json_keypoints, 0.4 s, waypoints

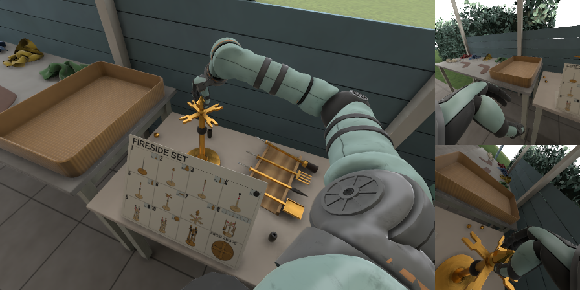R 544 -372 310, -1 0 -100, 100 -5 -1, 26, tips 12 19 104, 21 58 106, 5 58 105. L 459 359 321, -11 -64 -76, -99 17 0, 46, tips 13 -10 105, 18 -68 105, 3 -69 105. Base. Head -39 44. Camera 96 -51 702, 51 -46 -73, -63 -78 5
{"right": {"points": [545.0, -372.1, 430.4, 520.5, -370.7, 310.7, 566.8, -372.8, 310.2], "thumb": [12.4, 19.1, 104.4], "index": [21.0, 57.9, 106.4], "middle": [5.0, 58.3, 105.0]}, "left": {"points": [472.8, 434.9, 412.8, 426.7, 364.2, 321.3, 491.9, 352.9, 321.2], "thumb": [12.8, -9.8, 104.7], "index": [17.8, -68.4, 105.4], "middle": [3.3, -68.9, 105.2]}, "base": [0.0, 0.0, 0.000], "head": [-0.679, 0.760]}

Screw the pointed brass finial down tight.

{"right": {"points": [544.9, -372.2, 431.0, 525.7, -359.0, 311.1, 563.2, -385.8, 311.0], "thumb": [12.6, 18.4, 104.5], "index": [21.3, 58.9, 106.3], "middle": [5.0, 59.4, 104.9]}, "left": {"points": [472.6, 434.7, 413.1, 426.3, 364.0, 321.5, 492.1, 352.6, 321.4], "thumb": [12.9, -9.5, 104.7], "index": [17.8, -67.7, 105.4], "middle": [3.3, -69.0, 105.2]}}
